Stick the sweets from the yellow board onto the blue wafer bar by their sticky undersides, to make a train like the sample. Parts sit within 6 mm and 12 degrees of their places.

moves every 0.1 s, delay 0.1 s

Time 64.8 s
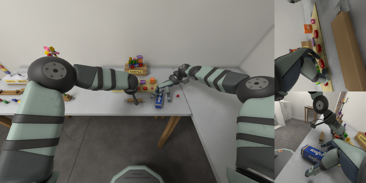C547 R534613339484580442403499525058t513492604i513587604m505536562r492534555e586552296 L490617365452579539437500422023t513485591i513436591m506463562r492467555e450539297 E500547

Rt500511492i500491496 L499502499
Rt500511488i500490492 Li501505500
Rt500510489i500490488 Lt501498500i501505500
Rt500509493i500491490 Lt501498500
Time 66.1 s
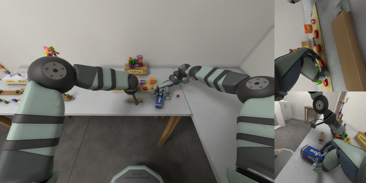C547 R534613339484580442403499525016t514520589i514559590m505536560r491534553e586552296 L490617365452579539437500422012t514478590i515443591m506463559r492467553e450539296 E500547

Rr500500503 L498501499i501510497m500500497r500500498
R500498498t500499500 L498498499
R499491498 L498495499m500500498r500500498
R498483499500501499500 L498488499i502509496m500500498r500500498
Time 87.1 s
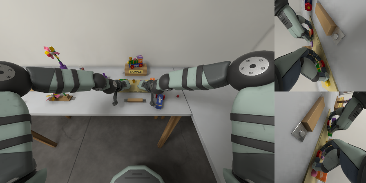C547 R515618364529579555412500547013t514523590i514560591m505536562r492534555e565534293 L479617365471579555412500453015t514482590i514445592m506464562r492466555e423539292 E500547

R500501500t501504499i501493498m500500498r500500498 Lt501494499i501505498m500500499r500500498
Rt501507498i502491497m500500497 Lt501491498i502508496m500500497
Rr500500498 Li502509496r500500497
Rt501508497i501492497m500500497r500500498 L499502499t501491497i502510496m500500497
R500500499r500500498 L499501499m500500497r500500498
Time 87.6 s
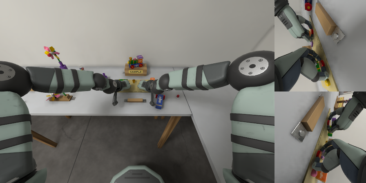C547 R515618365529579555412500547012t514523590i515558591m505537560r492534553e565534293 L479617365471579555412500453012t514479591i515445592m506464559r492466553e423539292 E500547

R500499499m500500497r500500498 L499500499r500500498
R500496499 L499498499m500500497r500500498
R500492499t501505498i501494498m500500497r500500498 L499495499
R501484498t501504499i501495499r500500498 L500487498t500494497i501509496m500500498r500500498
R501478496500500501500t500503499i500497499m500500498r500500498 L502480497500500499500t500493496i501511495m500499498
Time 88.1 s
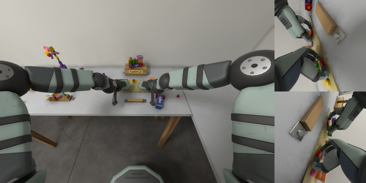C547 R515617364529579554412500547012t514523590i514558591m505537556r492534550e565533292 L478617365471579554412499453012t515479591i515445592m506464555r492466550e423538291 E500547

R504477494498504506500m500501499r500501498 L507482494497498495500t499496498i500508497r500499498
R507480491496507511500r500501499 L511488492493496491500t499498498i500506498
R510482488495509514500e526498490 L516491489491494488500
R512483486494510516500 L519492486490494486500r499499500
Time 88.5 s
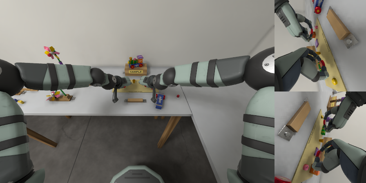C547 R516609362525583551414494551012t514523590i514558591m505537554r492535548e570529288 L481610363475583549413503450012t514479591i514445592m506463553r492465548e423535289 E500547

R511486485494510516500 L518494487490494486500
R509490487494510516500 L515496489490494486500
R508494489494510515500 L513497490490494486500
R509496489495510515500 L514498489490494485500
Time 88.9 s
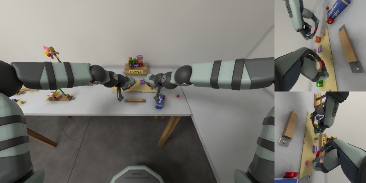C547 R520603356511591540426481564012t514523590i514558591m505538554r492535548e581528283 L489608357489593535420512441013t514479591i514445592m506463553r491464548e422536289 E500547

R510496488495510516500 L515498488489494485500
R510496487494510516500 L516498488490494486500
R511497486494510515500 L516498488490494486500
R510498486494509515500 L516499487490494486500
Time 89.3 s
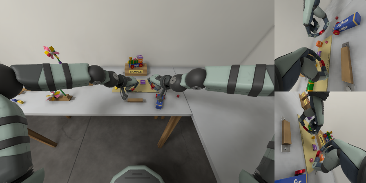C547 R524602351495595532442471576012t514523590i514558591m505538554r492535548e591531279 L496607352507598520429519432013t514479591i514445592m506463553r491464548e419539290 E500547

R510498487495509516500 L515499488490494486500
R510499487495510516500 L515500488490494486500e494514505
R510500487494510515500 L515500488490493486500e494515505
R510500486494510515500 L515500487490493486500
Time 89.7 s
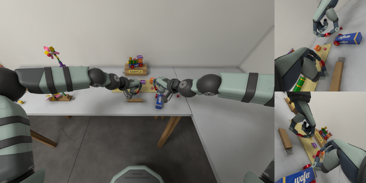C547 R527601346477594526461467586012t514523590i514558591m505538554r492535548e600535274 L503607347527596507440522423013t514479591i514445592m506463553r491464548e417543291 E500547

R510501486494510516500 L515500487490494486500
R510502486494510516500 L515501487490494485500
R510502487495510515500 L514502489490494486500
R509502487495510515500 L514502489490494486500
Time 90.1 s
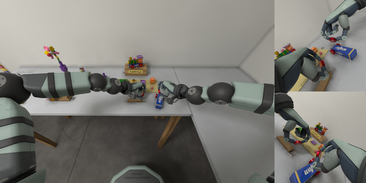C547 R531602340459589523483468593012t514523590i514558591m505538554r492535548e609541268 L510607342546589496452521415013t514479591i514445592m506463553r491464548e415548293 E500547

R509503488494509515500 L515502487490494485500
R509505488494509515500 L516503486490494486500
R509508486495510516500 L516504487490495487500
R510511484495510516500 L514505488491495488500
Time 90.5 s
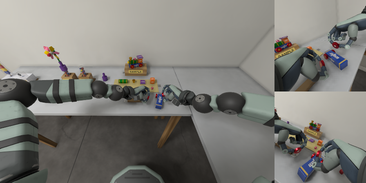C547 R535603335444580523503475597012t514523590i514558591m505538554r492535548e616548262 L517608337564576489464516408013t514479591i514445592m506463553r491464548e414555295 E500547

R510513485495509514500 L510504491494496491500
R509513487495508513500 L507502493496497494500
R506512490496507510500 L504501496498498496500
R504509493497505507500 L502501497499499498500
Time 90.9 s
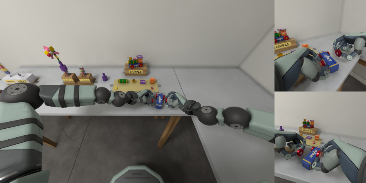C547 R539608330431568526521485597012t514523590i514558591m505538554r492535548e623560255 L523609333575565486472511405013t514479591i514445592m506463553r491464548e415560297 E500547

R502505496499502504500 L500500498499500499500
R501502497499501502500 Lt498498498i501507497m500500501
hold
R499499499
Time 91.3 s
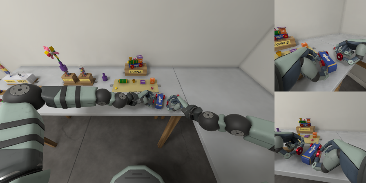C547 R540611328427563527527489596012t514523590i514558591m505538554r492535548e625564252 L523610332576563485473510404013t514479591i514445592m506463553r491464548e415561297 E500547

hold
hold
hold
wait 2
R498499499
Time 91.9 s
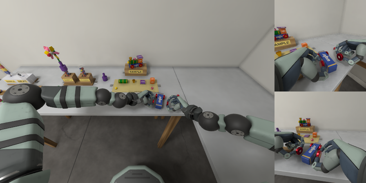C547 R540611328427563527527490596012t514523590i514558591m505538554r492535548e625564252 L523610332576563485473510404013t513479591i514445592m506463554r491464548e415561297 E500547

L498500499
hold
hold
hold
R494504500 L504503500
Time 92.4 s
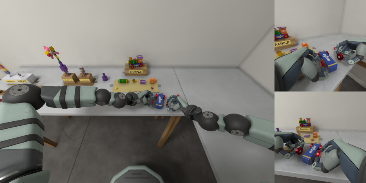C547 R540611328427563527527490596012t514523590i514558591m505538554r492535548e624564253 L523610332576563485473510404013t513479591i514445592m506463554r491464548e414561297 E500547

R489509501 L508507500
R490510502 L507509500
R493507501 L503507500
R495505500 L501505499
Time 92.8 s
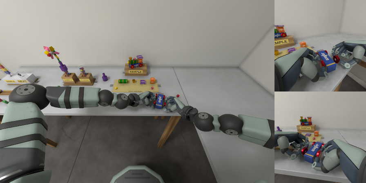C547 R537614328427563527527490596012t514523590i514558591m505538554r492535548e622562258 L526613333576563485473510404013t513479591i514445592m506463554r491464548e417563298 E500547

R497504499 L500505498
R499504499
R500504499
hold
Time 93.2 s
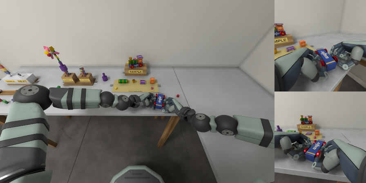C547 R535616329427563527527490596012t514523590i514558591m505538554r492535548e622562260 L526615333576563485473510404013t513479590i514445592m506463554r491464548e418564299 E500547

hold
hold
R499501500
hold
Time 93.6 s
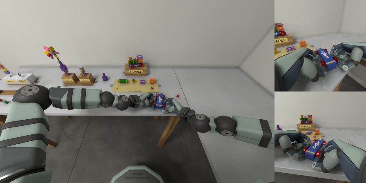C547 R536617329427563527527490596012t514523590i514558591m505538554r492535548e622563260 L526615333576563485473510404013t513479590i514445592m506463554r491464548e417564299 E500547

R499501499500499500500 Lt500498499
Rt500504498i501496499r500501500
R500501499500500500500t500505498i501495499m500500499r500501499
Rt500506498i501494499 Lt500496499
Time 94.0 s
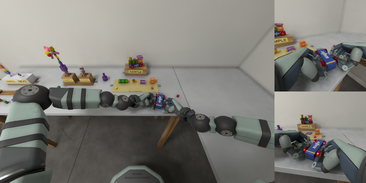C547 R535617329427563527526489596012t514523590i514558591m505538554r492535548e622563261 L526615333576563485473510404013t513479591i514445592m506463554r491464548e417564299 E500547

Rt500505498i501495499 Lt500497499i501506498m500500499
Rt500502499i500499499 Lt500499499i501502499m500500499
Rt500499500i500501500m500500501r500500501 Lt500500499i500499500m500500501
Lt500501500m500500501
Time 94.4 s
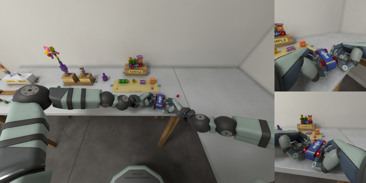C547 R536617329427563527526489596012t515523590i515558591m506538553r492536547e622563261 L526615333576563485473510404013t514479591i515445592m506463554r491464548e418564299 E500547

Rt499499500i499501500 Lt499502500i499499500
Rt499498500i499501500 Li499498500
Rt499496500i499503500 Lt499504500i499496500
Rt500495500i500505500 Lt499506500i499492500m500501502r500501502
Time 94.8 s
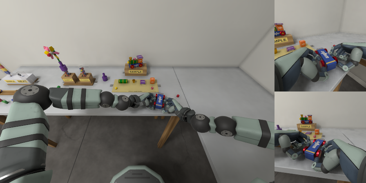C547 R536617329427563527526490596015t514521590i514560591m505538554r492536548e622563260 L526615333576563485473510404015t513481591i514443592m506463554r491464548e417564299 E500547

Rt500496500i500503500m500500502r500499501 Lt500504500i499494499m500501504r500501504
Rt500497500m500499504r500499504 Lt501501500m500500505r500501505
R500498499m500500505r500498505 L498499500m500500505r501501504
R504495498m500500505r500499505 L494496501r501501503
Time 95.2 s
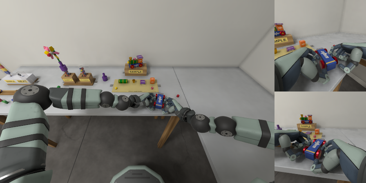C547 R536617329427563527526490596022t514516590i514564591m505537556r492535550e622563260 L526615333576563485473510404023t513486591i513436592m506463558r491465552e417564299 E500547

R509491496m500500504 L489491502m500500502e490499495
R512483495r500500502 L487483502r500500502
R511477496500499500500 L486476503501501501500m500500501
R507478501501494498500m500500501r500500501 L482475506503502505500
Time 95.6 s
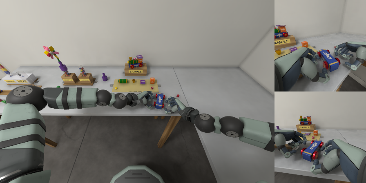C547 R539613327427563527526490596022t514516590i514564591m505537561r492534555e624565254 L522611334576563485473510404023t514485591i513436591m506463562r492466555e414563297 E500547

R503483506501489496500 L475479510504503509500
R500489509501485495500 L468485514506503513500
R498493509501483495500 L465491516507504516500
R497495510502482495500 L467495515507505517500
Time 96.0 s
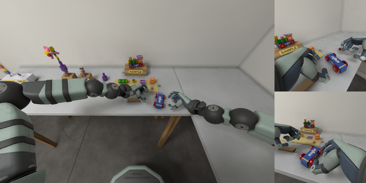C547 R541606329427566517512488599022t514516590i514564591m505537562r492534555e625563251 L512603338567573486468512406022t514485591i513436591m506463562r492466556e409553292 E500547

R497496511502481495500 L469497514507504517500
R497497511501481494500e491488520 L469498514508504517500
R497497510501482494500e489487521 L468498514508505517500e500489494
R496497510502482495500 L467499514508505517500
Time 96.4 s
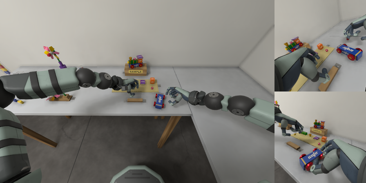C547 R540605334430571498483486598022t514516590i514564591m505537562r492534555e622558257 L498602345546588492459513410022t514485591i513436591m506463562r492466556e408546287 E500547

R496496510502481495500 L467499514508504517500
R496496510501481494500 L467500514507504517500
R496497510501482494500 L468500514507505517500
R496497510502482495500 L468501514508505517500
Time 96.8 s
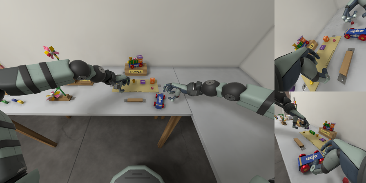C547 R539604338439577482456486589022t514516590i514564591m505537562r492534555e616552266 L483602351522597500450511414022t514485591i513436591m506463562r492466556e409541284 E500547

R496497510502482495500 L469502514508504517500
R496497510501482495500 L471502513508504517500
R496497510501482494500 L472503512507504517500
R496497509502482494500 L470504513507504516500
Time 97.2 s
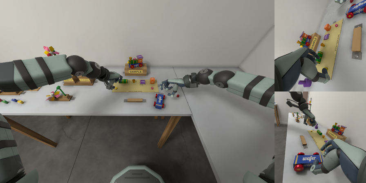C547 R538603342451581468433489574022t514516590i514564591m505537562r492534555e607547276 L469603358498599510442507419022t514485591i513436591m506463562r492466556e411537283 E500547

R496496509502481495500 L468506513507504514500
R495497509501481495500 L474505510505503511500e498504502
R495497510501482494500 L483504507503502508500e499504503
R496497509502484495500 L491502504502501505500e501502502
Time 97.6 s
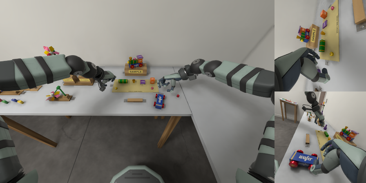C547 R537602346468585459415493552022t514516590i514564591m505537562r492534555e595545286 L457605364478596520437501423022t514485591i513436591m506463562r492466556e411536283 E500547

R497497507502485496500 L495502501e502501502
R498498504501489497500 L498500499501500501500
R498499503500492497500 L499499499
R499499501500495498500
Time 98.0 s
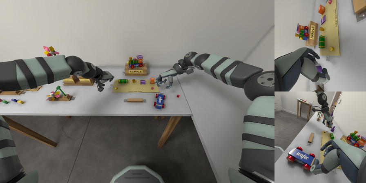C547 R536602350483588456406498533022t514516590i514564591m505537562r492534555e585546293 L454606365474594522436500423022t514485591i513436591m506463562r492466556e411536283 E500547

R500499500
R500499500501499500500
R500499499500499500500
R500499499500499500500
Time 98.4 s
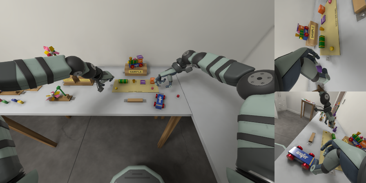C547 R536602350487588455404500528022t514516590i514564591m505537562r492534555e582547295 L454606365474594522436500423022t514485591i513436591m506463562r492466556e411536283 E500547

hold
hold
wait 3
R501500498 L501499499
hold
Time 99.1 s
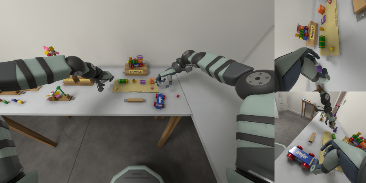C547 R536602350487588455404500527022t514516590i514564591m505537562r492534555e582547295 L454606365474594522436500423022t514485591i513436591m506463562r492466556e411536283 E500547

hold
R500499499
hold
Rt500499501i500500501
Rt500498504i499503505
Rt500492510i498511511
Rt500483513i499519512
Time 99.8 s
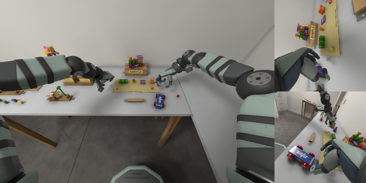C547 R536602350487588455404500527024t514515591i513565593m505537562r492534555e582547295 L454606365474594522436500423022t514485591i513436591m506463562r492466556e411536283 E500547

Rt501478509i500520506
Rt499483503i501512501
Ri501505499
hold
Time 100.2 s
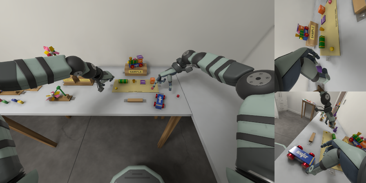C547 R536602350487588455404500527057t514493604i512587604m505537562r492534555e582547295 L454606365474594522436500423022t514485591i513436591m506463562r492466556e411536283 E500547

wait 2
Rt500499500
hold
Rt500504501i500497501
R499507496t500506502i500492502
R498517491t500504501
R498522489t500505500
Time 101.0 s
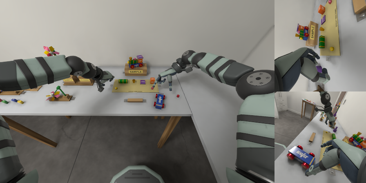C547 R536603350487588455404500527056t513493604i513586604m505537562r492534555e582547295 L454606365474594522436500423022t514485591i513436591m506463562r492466556e411536283 E500547

R498521490t500504501i500496501
R498517492t499500500i500499500
R499511495t500501500
R500507498t500505501i500496501
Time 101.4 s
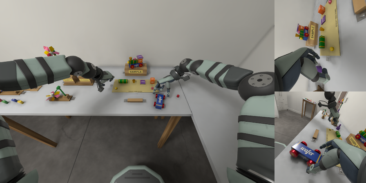C547 R535612346487588455404500527049t513497605i513580606m505537562r492534555e584548295 L454606365474594522436500423022t514485591i513436591m506463562r492466556e411536283 E500547

R500506498t500512501i500489501m500500497r500500498
R500504498t500499499i500501499m499500500r500499500
R500501499t500498499i500502499m500500501r500500501
Rt500494499i500507499r500500501
